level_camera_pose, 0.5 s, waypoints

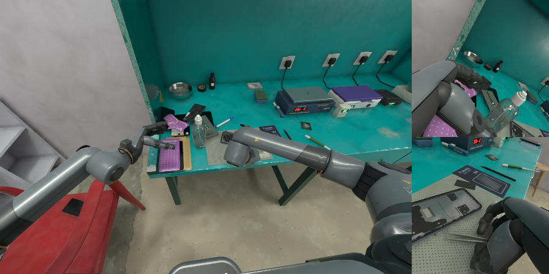R 165 618 430, -15 93 35, 95 4 30, 5, tips 18 31 107, 25 61 109, 6 44 74, -13 40 66. L -144 454 410, 85 37 38, 41 0 -91, 96, tips 16 11 122, 29 -105 124, 6 -105 124, -18 -105 121. Camera 619, 0 75 66, 100 0 0
R541655357485593535595504530005t500500500i500500500m500500500r500500500 L464614353585537538541500409096t500500500i500500500m500500500r500500500

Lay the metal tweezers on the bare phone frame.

R541655358485593535595504530001t499505500i499490500 Lt500499500i499501500r500501500
